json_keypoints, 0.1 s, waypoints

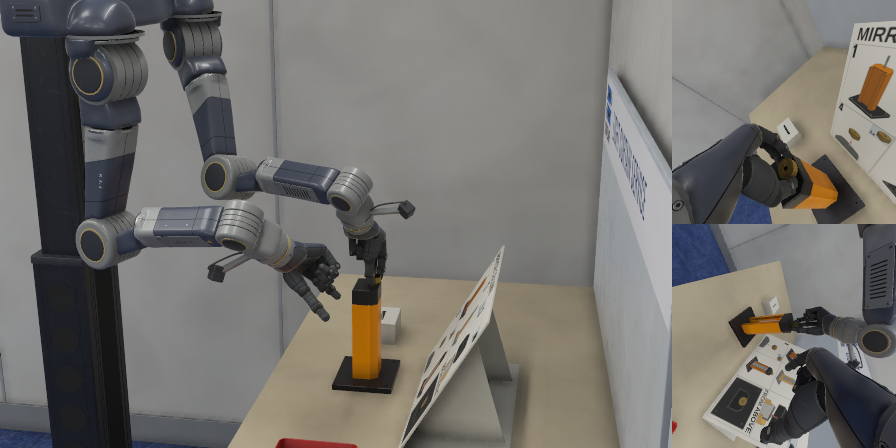R 449 -192 262, 64 0 -77, 0 100 0, 60, tips 15 -4 125, 15 98 125, 6 43 74, -10 41 66, -22 39 60. L 485 68 222, 0 1 -100, -8 -100 -1, 22, tips 16 -28 124, 24 -66 125, 6 -64 125, -10 -41 59, -21 -40 54. Base. Camera 773 -1722 871, -19 94 -29, 98 19 -1
{"right": {"points": [372.7, -191.9, 354.5, 449.4, -231.6, 262.1, 449.3, -151.8, 262.1], "thumb": [15.1, -4.3, 124.7], "index": [15.4, 97.8, 125.5], "middle": [6.2, 43.1, 74.5], "ring": [-9.9, 40.6, 65.5], "little": [-21.5, 39.0, 59.5]}, "left": {"points": [484.9, 67.7, 341.7, 483.2, 47.3, 221.5, 486.8, 89.5, 221.8], "thumb": [15.6, -27.7, 124.1], "index": [23.6, -65.7, 125.4], "middle": [5.8, -64.5, 125.1], "ring": [-9.6, -40.5, 59.4], "little": [-21.1, -39.8, 53.9]}, "base": [0.0, 0.0, 0.000]}

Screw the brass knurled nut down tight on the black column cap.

{"right": {"points": [374.2, -191.1, 355.8, 450.1, -231.3, 262.9, 449.8, -151.5, 262.5], "thumb": [15.0, -3.3, 124.7], "index": [15.4, 97.5, 125.5], "middle": [6.2, 43.2, 74.6], "ring": [-9.9, 40.6, 65.3], "little": [-21.4, 39.0, 58.9]}, "left": {"points": [485.2, 68.6, 341.2, 476.5, 58.7, 221.2, 494.3, 79.6, 221.3], "thumb": [16.5, -44.2, 119.6], "index": [22.6, -57.6, 123.3], "middle": [5.8, -57.5, 122.1], "ring": [-9.6, -41.1, 57.7], "little": [-21.1, -40.8, 51.9]}, "base": [0.3, -0.1, 0.000]}
